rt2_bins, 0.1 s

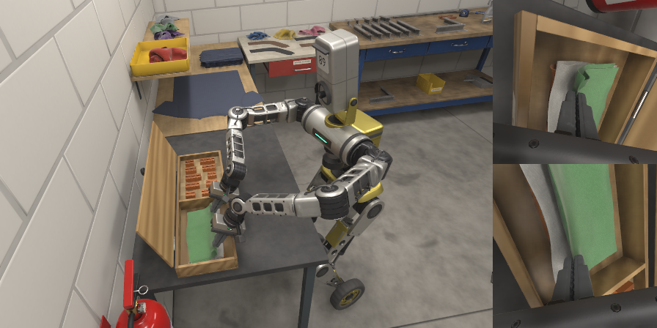R 565 -55 871, 49 -15 -86, 82 -25 51, 2. L 616 107 872, 48 -15 -86, 82 -25 51, 2. Base. Camera 781 819 1793, -31 -72 -62, -90 43 -5

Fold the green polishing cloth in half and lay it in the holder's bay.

0 126 129 127 129 128 128 254 126 129 128 128 128 128 248 128 128 128
